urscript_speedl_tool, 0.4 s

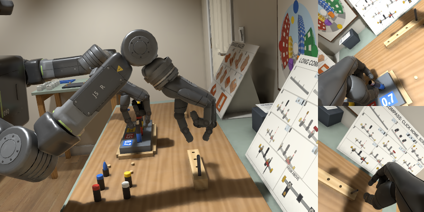R 60 235 653, 0 100 0, 100 0 0, 9, tips 15 30 124, 15 64 126, 7 43 74, -9 40 66, -21 39 60. L -88 273 907, 0 100 0, -100 0 0, 13, tips 15 -27 124, 15 -67 126, 6 -44 70, -10 -39 65, -21 -39 59. Base. Camera 371, -2 24 97, 100 10 0

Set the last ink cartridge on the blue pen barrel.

speedl(in_tool([0.024, 0.000, 0.069, 0.00, 0.00, 0.00]), a=5) # right
rq_move(232) # right
set_thumb([0.000, 0.000, 0.000]) # right
set_index([0.000, 0.000, 0.000]) # right
set_middle([0.000, 0.000, 0.000]) # right
set_ring([0.000, 0.000, 0.000]) # right
set_little([0.000, 0.000, 0.000]) # right
speedl(in_tool([-0.049, 0.015, -0.197, 0.00, 0.00, 0.00]), a=5) # left
rq_move(219) # left
set_thumb([0.000, 0.000, 0.000]) # left
set_index([0.000, 0.000, 0.000]) # left
set_middle([0.000, 0.001, 0.005]) # left
set_ring([0.000, -0.003, 0.002]) # left
set_little([0.000, 0.000, 0.000]) # left
set_base([0.000, 0.000, 0.000])
